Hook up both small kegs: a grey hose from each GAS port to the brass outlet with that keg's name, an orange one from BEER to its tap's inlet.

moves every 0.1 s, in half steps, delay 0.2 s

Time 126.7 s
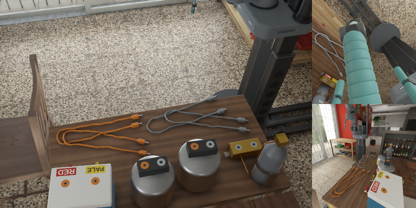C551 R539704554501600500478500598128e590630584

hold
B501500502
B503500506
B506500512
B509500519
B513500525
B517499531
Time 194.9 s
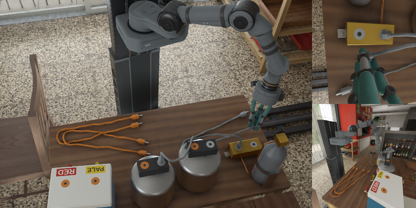C551 R612789455487595471452469418021e584677495

R511502471466486518500
R507514477465488516500
R506522487465488516500
R503528494465488516500
R501528497467488515500
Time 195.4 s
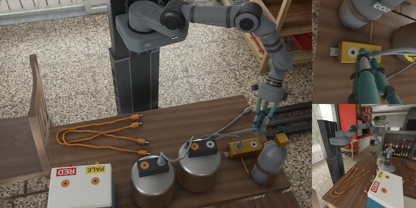C551 R614787448478579443469439427021e592686504

R501516497480492509500
R500506500
R497500499498500501500
hold
hold
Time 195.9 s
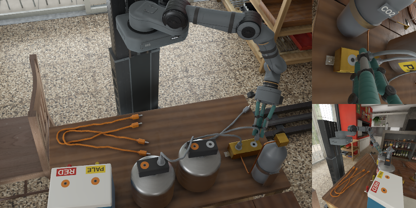C551 R615792447476563426481422440021e597700511

hold
hold
hold
R500500500
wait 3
R500500500
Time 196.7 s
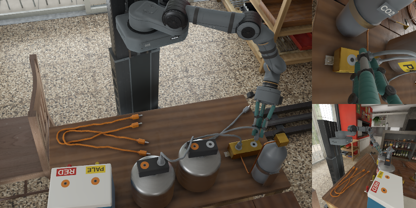C551 R615792447476563426481422440021e597700511

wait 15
R499512498
R499522498
R499522498
R500518500
R501514502
R501514502
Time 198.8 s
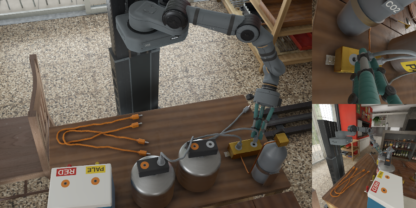C551 R615796446476563426482422440021e597704511

R503514501
R500514500
R498510501
hold
hold
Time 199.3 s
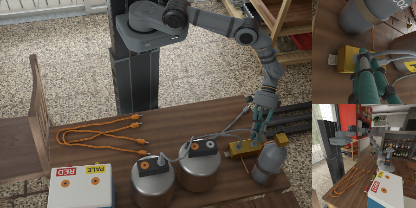C551 R615799446476562425481422441021e597708511

hold
hold
hold
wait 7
R499504503511500498500
R502502503519500496500
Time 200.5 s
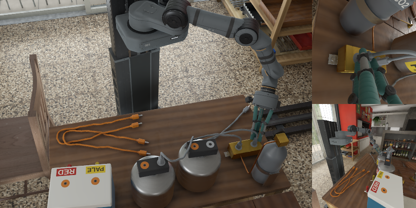C551 R615800446476562425481422441021e597708511

R503502505523500496500
R502502508523500496500
R503502510526500494500
R502502508532500491500
R501502506536500490500
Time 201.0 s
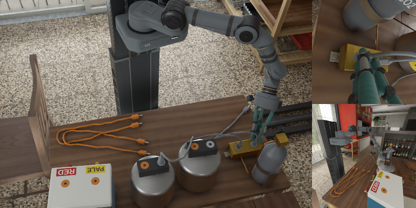C551 R615800446478574436478432430021e595701506

R501500506533500490500
R500502504521500492500
hold
hold
hold
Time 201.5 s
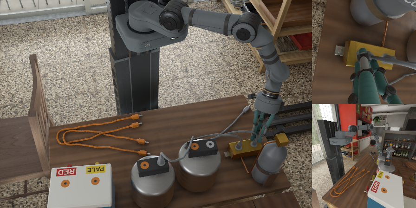C551 R615799446484588455474452416021e590692497

hold
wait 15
R500504504499500503500
R501506502495500503500
R500512500
R498518497
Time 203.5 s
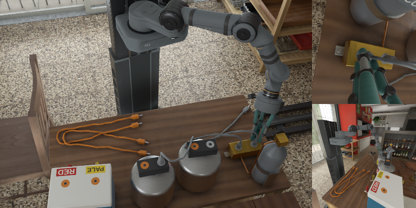C551 R615799446484587454474451417021e590692497

R497524495504500500500
R497528495
R497528495
hold
R497520495
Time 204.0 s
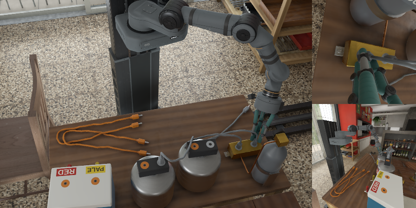C551 R615800446483586452474449418021e591694498

hold
R498514497
R499508498
R500502500501498502500
R500496500
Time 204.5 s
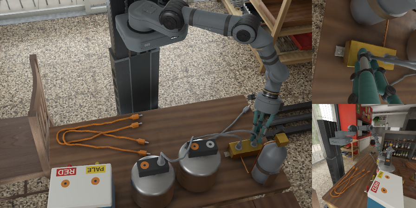C551 R615801446483586452474449418021e591695498

R498496501500500500500
hold
hold
hold
hold
hold
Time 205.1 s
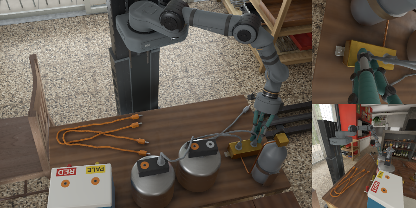C551 R615801446483586452474449418021e591694498

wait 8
R500498500500500500513
R500500500
R500502500
hold
hold
hold
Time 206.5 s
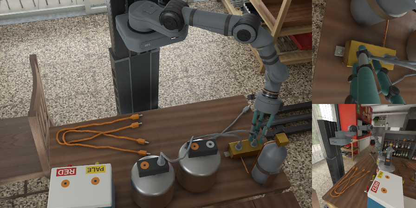C551 R615801446483586452474450418034e591694498

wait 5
R506478515500500500497
R512454528502500499500
R512450532512504493500
R506460526525508488500
R503466521531510482500
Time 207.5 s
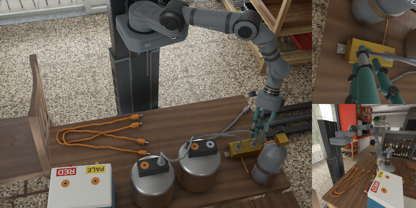C551 R616796449484587453474450417031e591689500

R502468520533510481500
R496470525533510481500
R489478529533510481500
R482496532533508481500
R476512530533508481500
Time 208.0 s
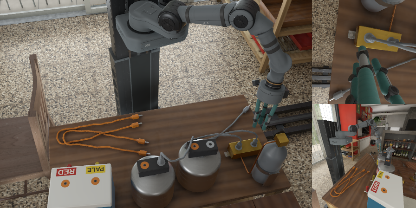C551 R617786456495597477461477411031e583675494

R476518530533510481500
R477518532533510481500
R480520533532510479500
R480520533532510479500
R480520533533510481500
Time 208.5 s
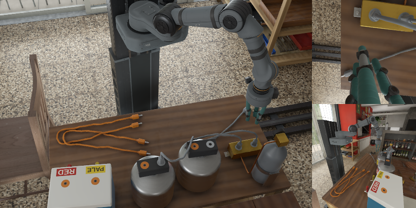C551 R612788465511599505452510413031e572670483

R483520533534508480500
R486520536533508478500
R486520536532510479500
R488520535532510479500
R490522534532510479500
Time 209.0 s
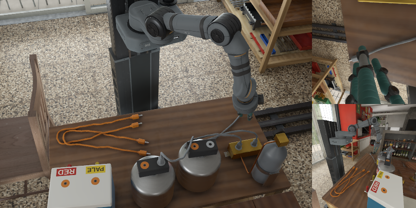C551 R607793475530590531450543425031e562676471

R491524533532510479500
R493524532532510479500
R500526528532510479500
R504528523528510481500
R502518515519506489500
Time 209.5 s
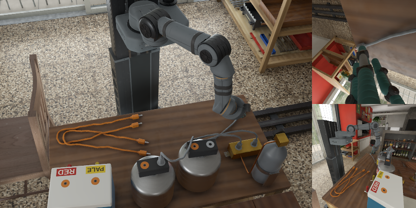C551 R605799484548571551454570446031e555691461

R500506504
hold
hold
hold
R517516518
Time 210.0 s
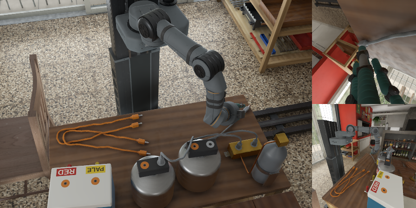C551 R605803487556559558459581458031e552703458

R536530537499502498500
R541538543
R534538534
R525530523
R515520514
